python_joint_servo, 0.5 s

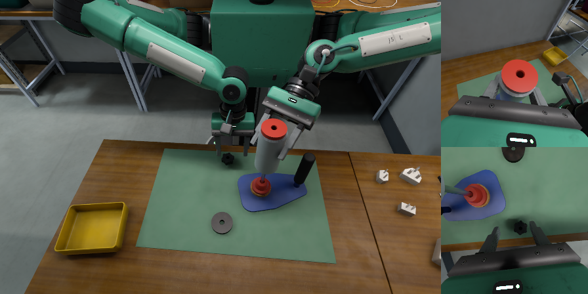R joints 125 26 -118 119 -79 65 82, 498 -70 76, 20 1 -98, 6 -100 1, 66. L joints 123 35 -106 120 63 -49 -109, 590 13 219, 69 -45 -57, -54 -84 1, 58. Torso joints 540. Base. Camera 910 -55 621, -61 -7 -79, -8 100 -3
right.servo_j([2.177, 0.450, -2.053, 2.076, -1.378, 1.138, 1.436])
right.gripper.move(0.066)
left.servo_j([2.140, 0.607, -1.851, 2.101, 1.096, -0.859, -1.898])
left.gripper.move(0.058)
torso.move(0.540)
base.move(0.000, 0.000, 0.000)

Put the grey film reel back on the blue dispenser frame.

right.servo_j([2.140, 0.474, -2.052, 2.023, -1.194, 1.203, 1.513])
right.gripper.move(0.062)
left.servo_j([2.023, 0.607, -1.887, 2.147, 0.892, -0.866, -1.789])
left.gripper.move(0.052)
torso.move(0.541)
